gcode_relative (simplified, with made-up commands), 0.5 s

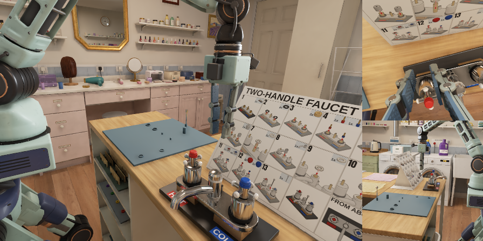R 472 -327 178, 0 -1 -100, 9 -100 1, 28. Base. Camera 90 -685 362, 55 77 -31, 82 -57 3

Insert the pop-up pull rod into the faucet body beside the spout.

G91 G1 X53.0 Y110.3 Z-2.2 A-0.1 B-0.4 C0.0 S27.6
